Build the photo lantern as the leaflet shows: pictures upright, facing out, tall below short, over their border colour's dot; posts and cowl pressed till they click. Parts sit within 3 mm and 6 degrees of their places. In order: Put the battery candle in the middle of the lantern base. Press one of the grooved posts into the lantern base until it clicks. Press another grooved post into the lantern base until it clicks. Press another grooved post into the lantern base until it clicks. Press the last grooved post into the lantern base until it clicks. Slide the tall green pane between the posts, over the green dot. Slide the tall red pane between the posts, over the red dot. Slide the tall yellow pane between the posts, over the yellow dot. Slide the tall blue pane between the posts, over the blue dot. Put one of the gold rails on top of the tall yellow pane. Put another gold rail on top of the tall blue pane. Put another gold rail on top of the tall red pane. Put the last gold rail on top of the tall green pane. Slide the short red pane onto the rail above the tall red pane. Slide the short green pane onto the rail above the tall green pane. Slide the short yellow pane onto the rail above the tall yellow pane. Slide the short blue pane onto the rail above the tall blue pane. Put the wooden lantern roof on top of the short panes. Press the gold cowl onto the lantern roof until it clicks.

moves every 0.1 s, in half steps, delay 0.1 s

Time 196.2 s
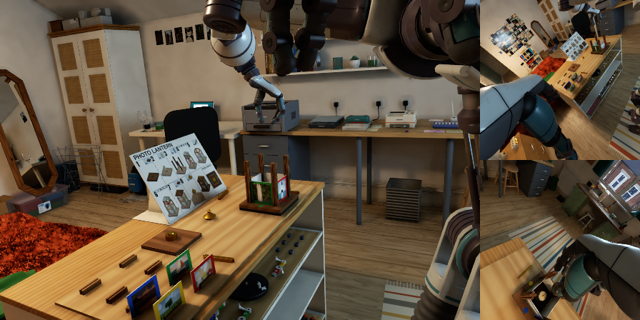C515 R525558614484598494598515485025t521535653i534581654m509581654e496465510 L524499325500600500558501419119t522514652i530370654m506370654e638474265

R516534547502496514500e503554537
R517534551502494516500e507558539
R521536553504494517500e507566541
R522534558506492517500e510568542
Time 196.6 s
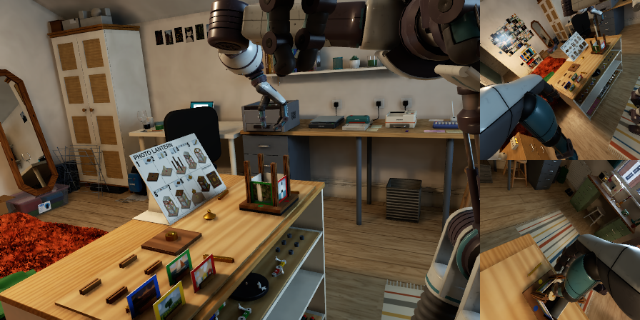C515 R527565624474596494596525488025t521535653i534581654m509581654e496477518 L524499325500600500558501419119t522514652i530370654m506370654e638474265

R524532562508490517500e512570542
R527526568508488515500e518570545
R531524571510486515500e520574545
R530518575512484516500e526574546
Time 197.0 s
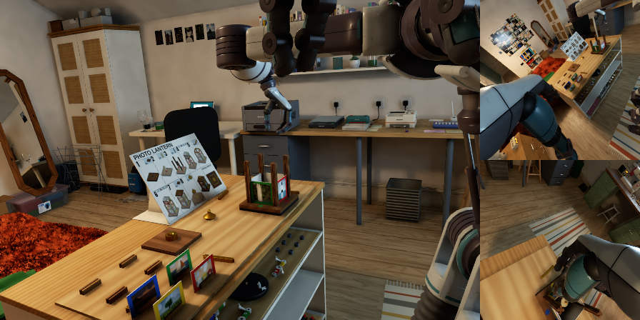C515 R532571637465593495593535497025t521535653i534581654m509581654e499491527 L524499325500600500558501419119t522514652i530370654m506370654e638474265

R532516575516480516500e528576544
R536508579518478515500e534576545
R536504579518476513500e538578546
R535498581519472511500e544578546
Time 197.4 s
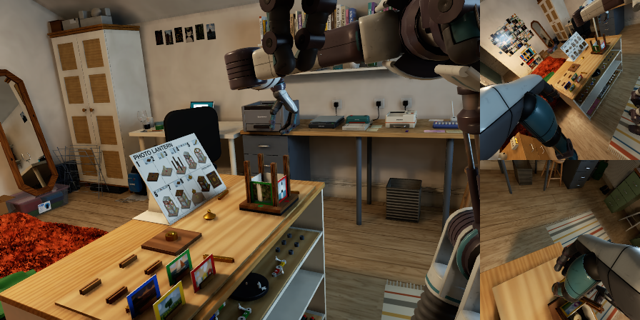C515 R538574652456590498589544514025t521535653i534581654m509581654e505506537 L524499325500600500558501419119t522514652i530370654m506370654e638474265

R534492579521468509500e548578545
R534486579523466507500e553576543
R532480577524464505500e557574544
R531476573524460503500e563572545
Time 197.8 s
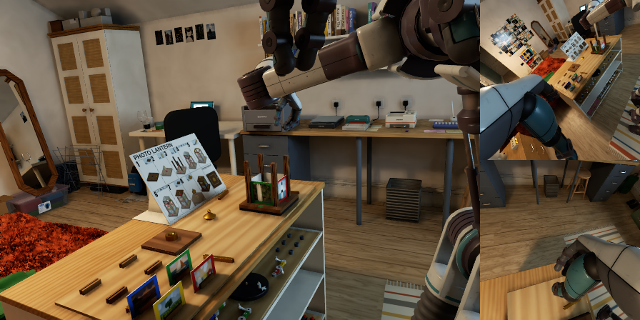C515 R544571669452588500581544539025t521535653i534581654m509581654e515522546 L524499325500600500558501419119t522514652i530370654m506370654e638474265

R527470570526456502500e567568543
R523466566526454500500e571564542
R520464559525452497500e575560542
R515464554525450495500e579556541
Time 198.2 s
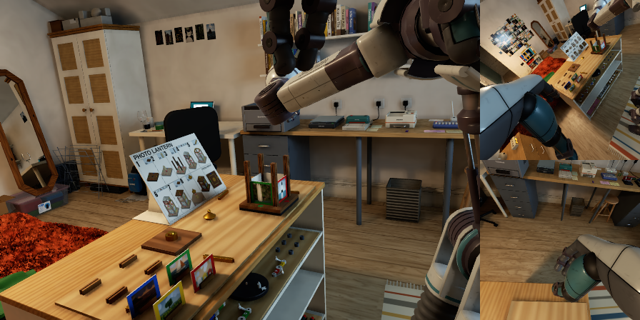C515 R549565683454589499564534569025t521535653i534581654m509581654e529535556 L524499325500600500558501419119t522514652i530370654m506370654e638474265

R510462548525448493500e583552540
R505462541523444491500e586546538
R501464534522442487500e586540538
R498466528522442487500e588534536
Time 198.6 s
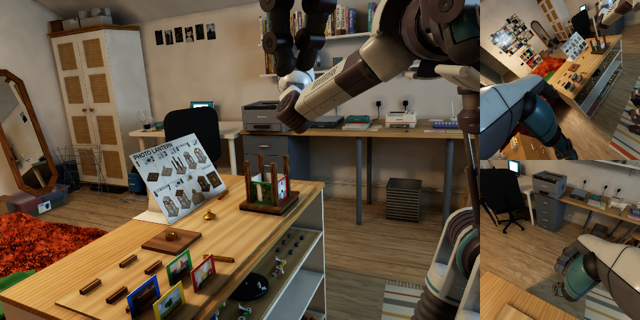C515 R551558692462592496535518592025t521535653i534581654m509581654e545546564 L524499325500600500558501419119t522514652i530370654m506370654e638474265

R491470519520440485500e588530534
R488474513518438484500e590524532
R485480506517436482500e588518532
R484486502517436482500e589512530
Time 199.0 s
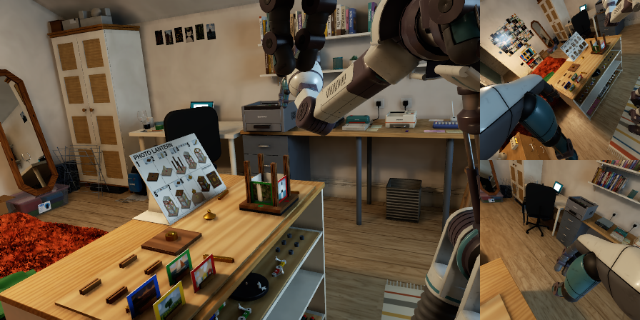C515 R549552695477597496494503600025t521535653i534581654m509581654e563552571 L524499325500600500558501419119t522514652i530370654m506370654e638474265

R480492495515436482500e587506528
R479500489513434482500e585500526
R480504483511434481500e581494525
R481512479509432481500e577490525
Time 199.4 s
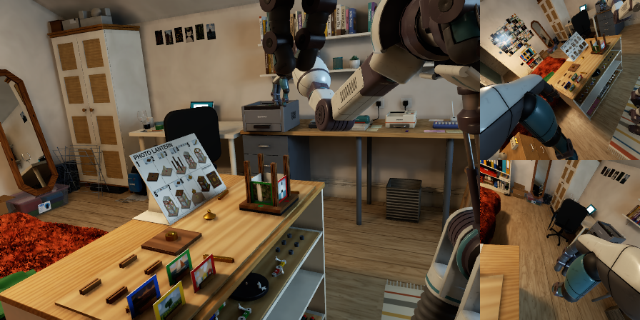C515 R546551694494600499451498587025t521535653i534581654m509581654e581553577 L524499325500600500558501419119t522514652i530370654m506370654e638474265

R481516477506434483500e575486524
R483522476506434483500e572482522
R488524472504436484500e568476521
R492526471502438486500e564472519
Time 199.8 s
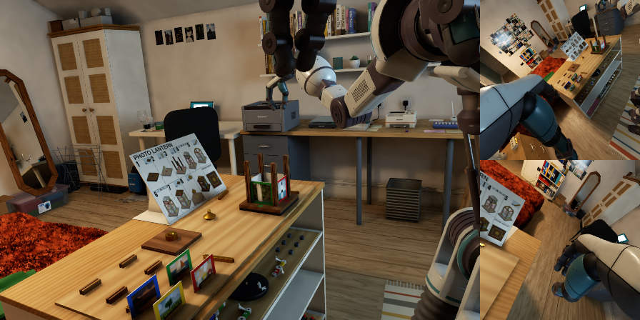C515 R543555689509599506417504556025t521535653i534581654m509581654e596550582 L524499325500600500558501419119t522514652i530370654m506370654e638474265

R494530467500440488500e560470518
R496532467497440490500e556468518
R500532468495442491500e550466515
R505534466495446493500e546466516
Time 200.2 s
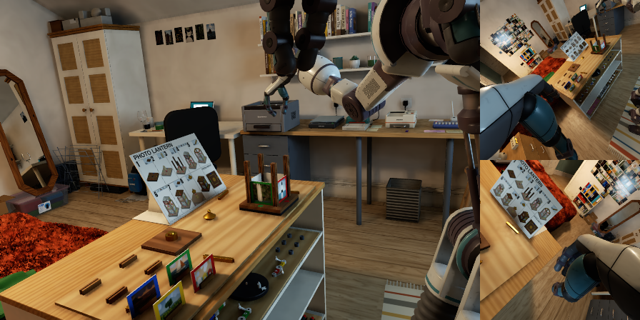C515 R542561683515598512402513517025t521535653i534581654m509581654e609544586 L524499325500600500558500419119t522514652i530370654m506370654e638474265

R507530467495450495500e542464516
R509532467493452495500e538460515
R510528469492454497500e534460515
R512526469490456499500e528460514
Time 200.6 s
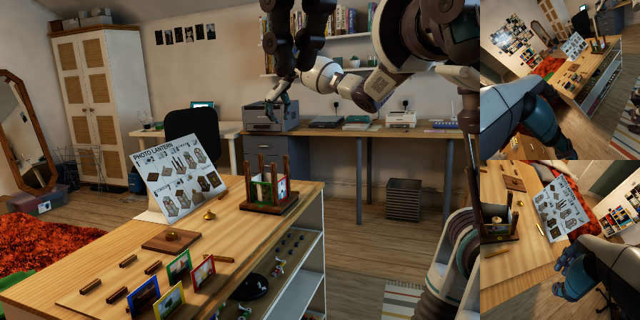C515 R543567676516598514403518482025t521535653i534581654m509581654e618537589 L524499325500600500558501419119t522514652i530370654m506370654e638474265

R512526469490460499500e525462511
R514524474490464501500e521462511
R514522474490466501500e519462509
R513520476490468503500e515464508
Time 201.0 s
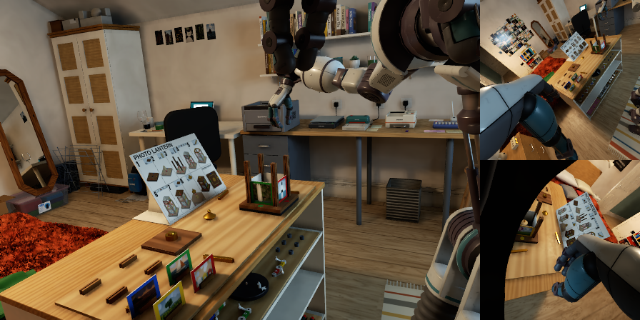C515 R545573670513598513412517455025t521535653i534581654m509581654e623530591 L524499325500600500558501419119t522514652i530370654m506370654e638474265

R513516478492470503500e513464510
R513516480492474503500e511466508
R513514480492476503500e509468507
R513512482491478505500e507470507
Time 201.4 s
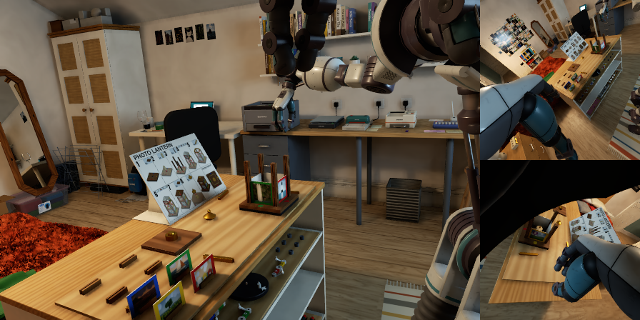C515 R548576666509599510423513437025t521535653i534581654m509581654e626523593 L524499325500600500558501419119t522514652i530370654m506370654e638474265

R512510484491482505500e505474507
R510508485491484505500e501476506
R508506487493484505500e501474506
R508506489494486503500e499476504
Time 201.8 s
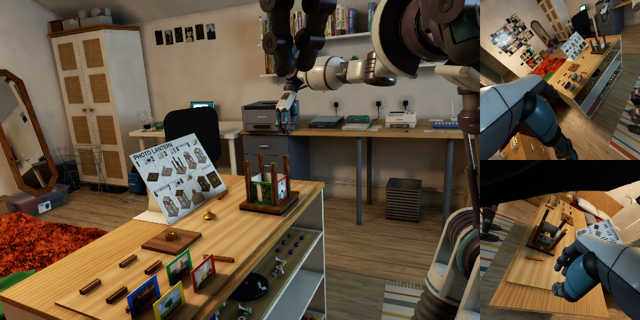C515 R550578662505600505432507427025t521535653i534581654m509581654e628517594 L524499325500600500558501419119t522514652i530370654m506370654e638474265

R507506491494488503500e498484502
R505504493496490503500e497484504
R505504493496492503500e500486502
R505502495496494503500e500486502
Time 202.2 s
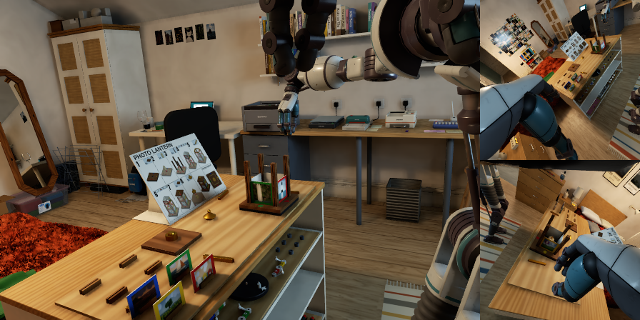C515 R551579660502600502438503422025t521535653i534581654m509581654e628513595 L524499325500600500558500419119t522514652i530370654m506370654e638474265

R505502495497494504500
R503502496498496502500e500490502
R503502496498496502500
hold
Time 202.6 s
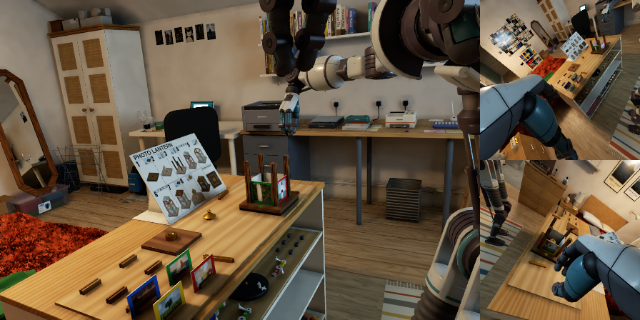C515 R552580659500600500441500419025t521535653i534581654m509581654e628512595 L524499325500600500558500419119t522514652i530370654m506370654e638474265

hold
hold
R497512490500498500500
R495528477500496500500
R493552461500492498500
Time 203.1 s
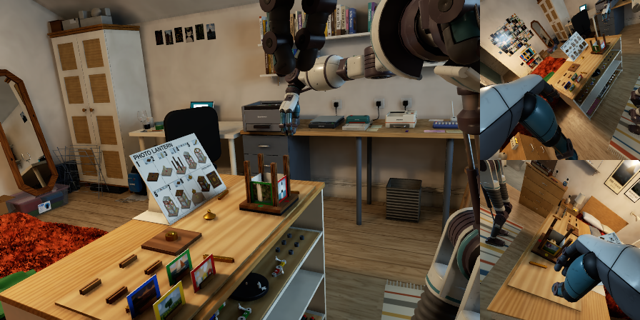C515 R552580658499600500442499419025t521535653i534581654m509581654e628511595 L524499325500600500558500419119t522514652i530370654m506370654e638474265

R491568446500488500500e519530491
R491582434500486500500
R489588430500484500500
R488592428500484500500
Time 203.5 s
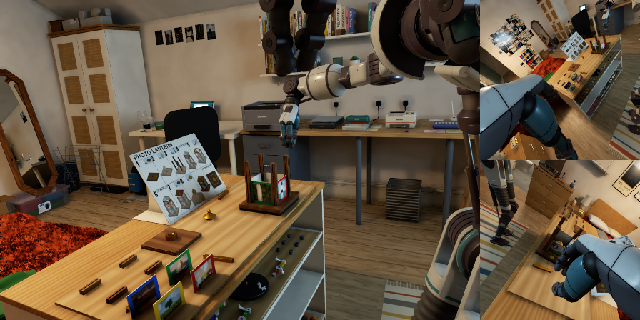C515 R550593648500600500448500415025t521535653i534581654m509581654e632518593 L524499325500600500558500419119t522514652i530370654m506370654e638474265

R486590427500484502500
R487590430500484502500e508540485
R489588434500486502500e504538486
R491584444500488500500
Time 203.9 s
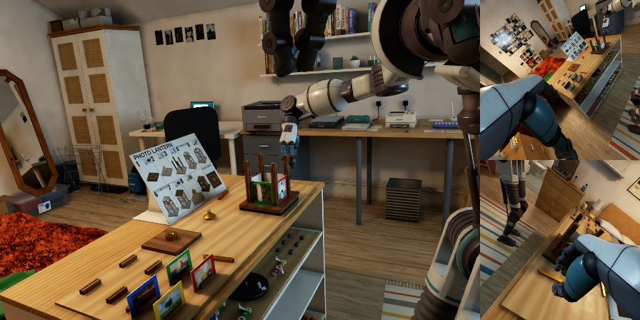C515 R547612633500600500458500409025t521535653i534581654m509581654e634527590 L524499325500600500558500419119t522514652i530370654m506370654e638474265

R494578457498492500500
R495556477498494502500
R499538490
R500518498
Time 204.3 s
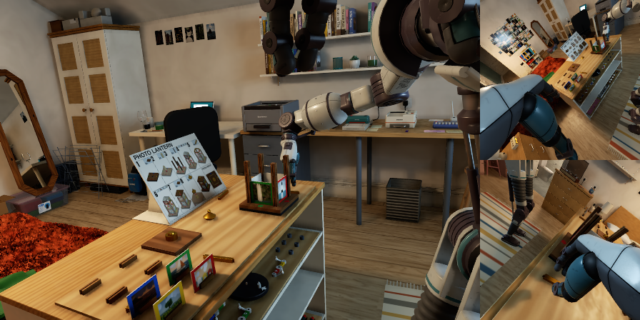C515 R546627624500600500464500407025t521535653i534581654m509581654e632535588 L524499325500600500558500419119t522514652i530370654m506370654e638474265

hold
hold
hold
hold
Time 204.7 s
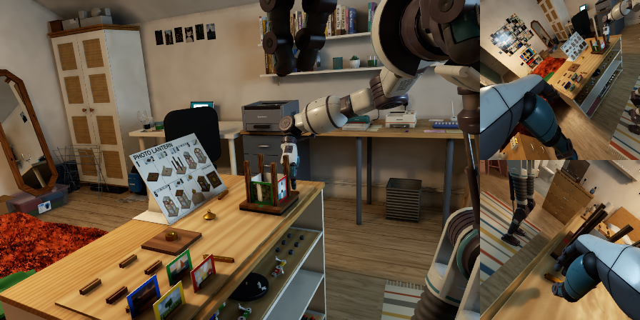C515 R546629624500600500465500406025t521535653i534581654m509581654e632537587 L524499325500600500558500419119t522514652i530370654m506370654e638474265

R500504500
R500508498
R500512498502502498500
R500512498
R500512498500500500500
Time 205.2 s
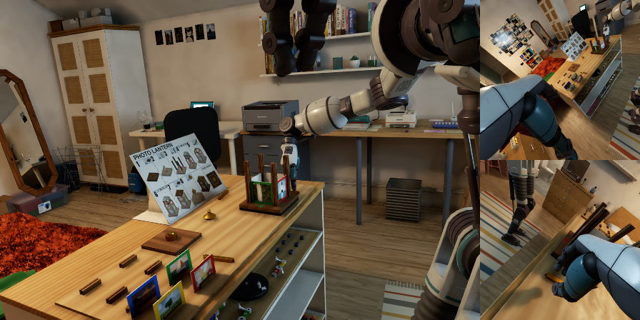C515 R546631624500600500464500407025t521535653i534581654m509581654e632537587 L524499325500600500558500419119t522514652i530370654m506370654e638474265

R500512500
R500512500
R500510502
R500510500
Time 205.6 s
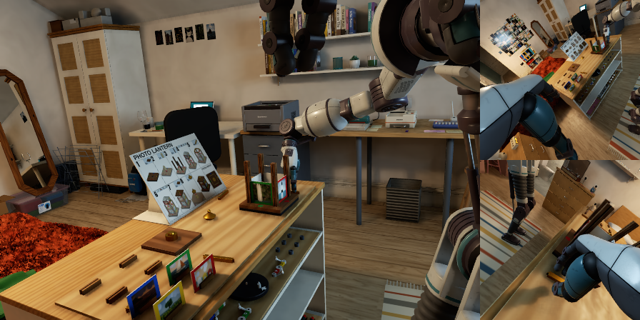C515 R546633624500600500464500407025t521535653i534581654m509581654e631539586 L524499325500600500558500419119t522514652i530370654m506370654e638474265

R500508500
R500508500
R500506500
hold
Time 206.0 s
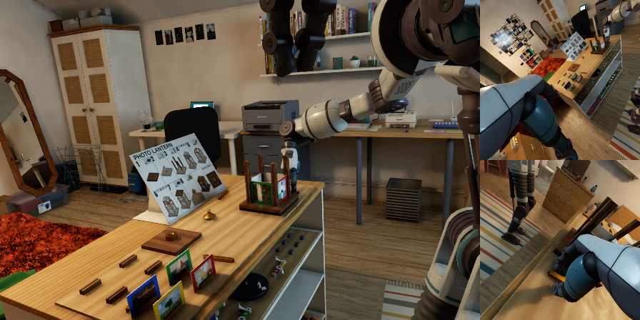C515 R546635624500600500464500407025t521535653i534581654m509581654e630540586 L524499325500600500558500419119t522514652i530370654m506370654e638474265

R502504500
R500504500
R500506500
R500500500
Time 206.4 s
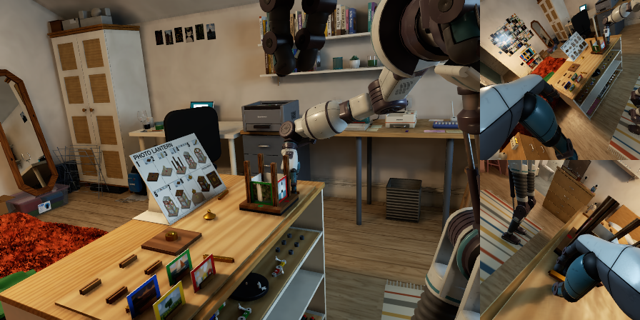C515 R546636624500600500464500407025t521535653i534581654m509581654e630541586 L524499325500600500558500419119t522514652i530370654m506370654e638474265

hold
Rt501500500
hold
hold
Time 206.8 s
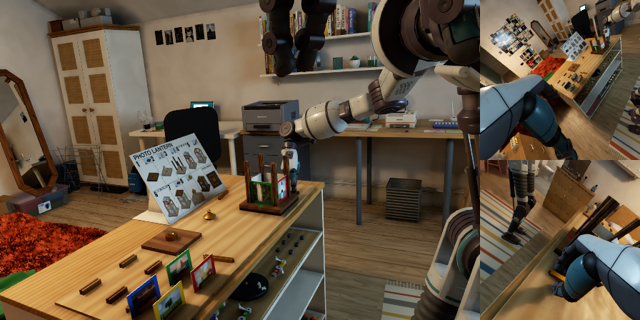C515 R546636624500600500464500407025t522535653i534581654m509581654e630541586 L524499325500600500558500419119t522514652i530370654m506370654e638474265

hold
R500502500t500502500i500499500m500498500
Rt500505500i500496500m500496500
Rm500496500
Rt500505500i500496500m500495500
Rt500505500i500496500m500495500
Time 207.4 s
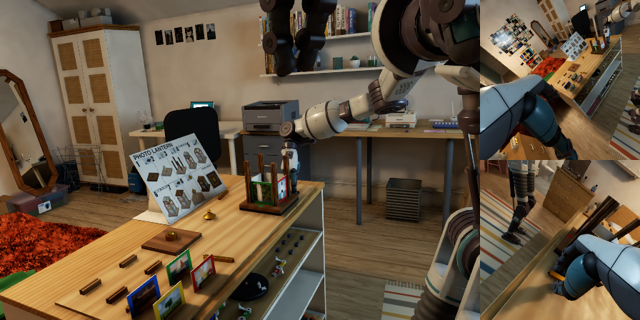C515 R546636624500600500464500407018t522539653i534577654m509577654e630541586 L524499325500600500558500419119t522514652i530370654m506370654e638474265

Rt500505500i500496500m500495500
Rt500506499i500496500m500495500
Rt500503499i500496500m499500500
Rt500501500i500496501m500501500
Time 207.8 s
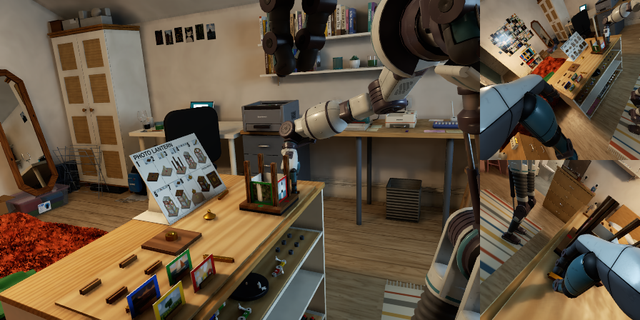C515 R546636624500600500464500407010t522542654i534572654m509572655e630541586 L524499325500600500558500419119t522514652i530370654m506370654e638474265

Rt500504499i499500500m500498499
R500496500t500511497i499497498m500494498
R500488500t501518495i498495497m499491497
R500472500t502518494i499492497m499491496
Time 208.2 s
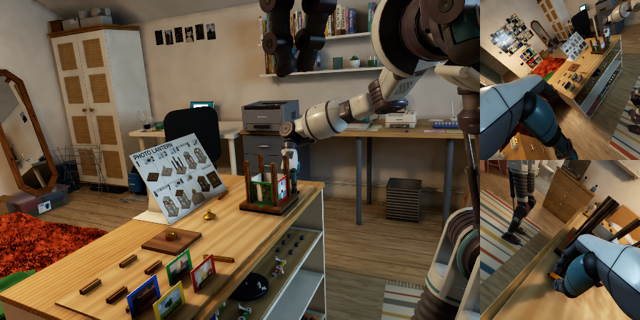C515 R546635624500600500464500407008t522543653i534572654m509571654e630541586 L524499325500600500558500419119t522514652i530370654m506370654e638474265

R500462500
R498460500
R500470498
R500484500
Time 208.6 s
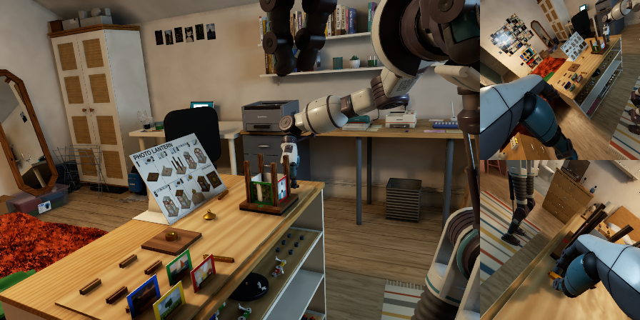C515 R546628624500600500464500407006t522544653i534572654m509571654e632537587 L524499325500600500558501419119t522514652i530370654m506370654e638474265

hold
hold
hold
hold
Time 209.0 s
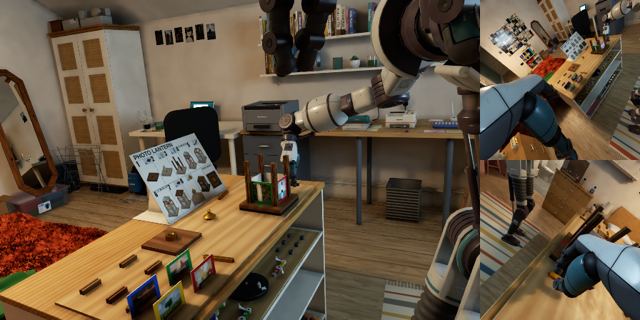C515 R546627624500600500464500407006t522544653i534572654m509571654e633536587 L524499325500600500558500419119t522514652i530370654m506370654e638474265

R500498500
R500496500
R500490500
R500482498500502500500
R500460498
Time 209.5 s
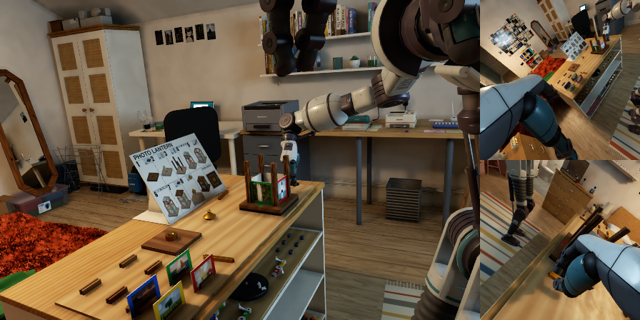C515 R546626624500600500464500407006t522544653i534572654m509571654e633535587 L524499325500600500558500419119t522514652i530370654m506370654e638474265

R501438496502504502500e527460510
R497412496501504504500e535456507
R499400494499506504500e538466501
R497390496499506504500e535480497
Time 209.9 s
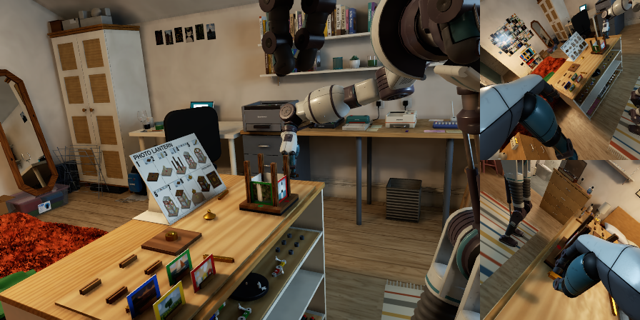C515 R546615623499600501462501408006t522544653i534572654m509571654e639529589 L524499325500600500558500419119t522514652i530370654m506370654e638474265

R497390496500506502500e529486496
R493394491500506502500e525490495
R490402487500506502500e519492496
R478424471499506504500e513500496
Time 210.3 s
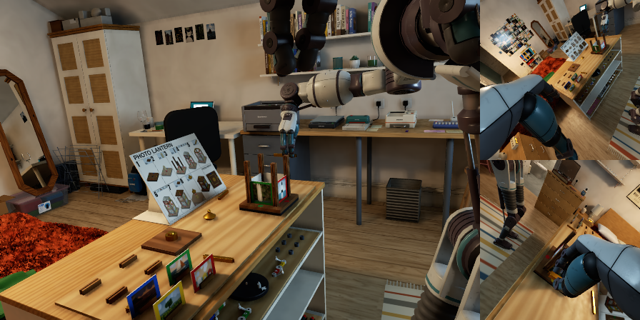C515 R545592622496600502458500409006t522544653i534572654m509571654e645525588 L524499325500600500558501419119t522514652i530370654m506370654e638474265

R462446454499508504500e504500499
R450476439500506502500
R444496434500506502500
R453512443
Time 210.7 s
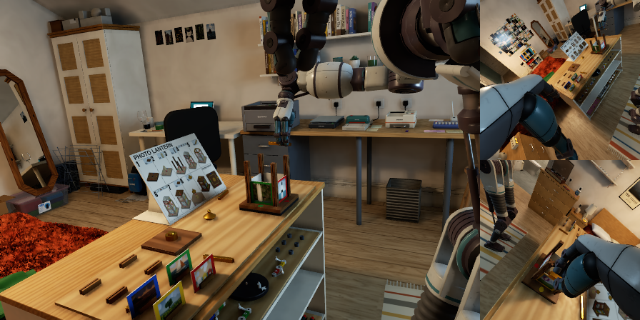C515 R538580614494600503454500411006t522544653i534572654m509571654e647525587 L524499325500600500558500419119t522514652i530370654m506370654e638474265

R467520461499504504500
R484520482
R497518494
hold
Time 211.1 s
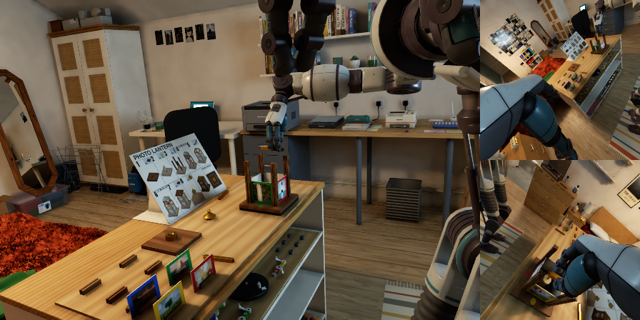C515 R531583605494600503451500413006t522544653i534572654m509571654e645526587 L524499325500600500558500419119t522514652i530370654m506370654e638474265

R500504500
hold
hold
hold
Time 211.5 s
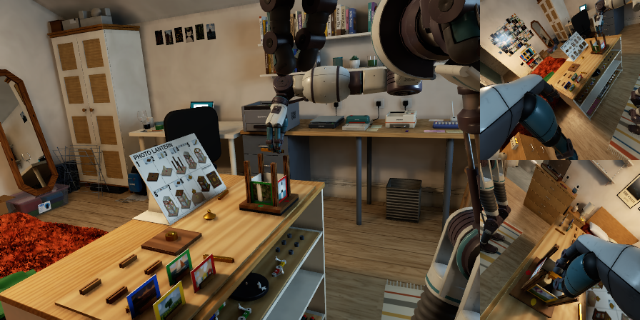C515 R531585605493600503451499413006t522544653i534572654m509571654e645526587 L524499325500600500558500419119t522514652i530370654m506370654e638474265

R502506500500500498500
R502510500502498498500
R500512500t500516495i498491497e497492504
R500512500502500498500
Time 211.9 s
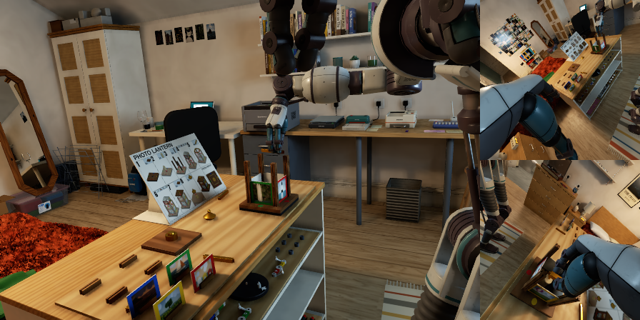C515 R531586605494600503452500412006t522544653i534572654m509571654e645526587 L524499325500600500558500419119t522514652i530370654m506370654e638474265

R502510498
R504508499
R502506498
R500508500498500500500
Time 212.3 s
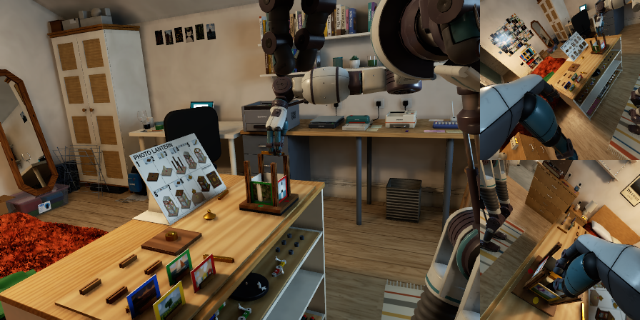C515 R531588605494600504452501412006t521544653i533571654m509571654e645525587 L524499325500600500558500419119t522514652i530370654m506370654e638474265

R498508502497500496500
R496508503495500491500
hold
R498502502
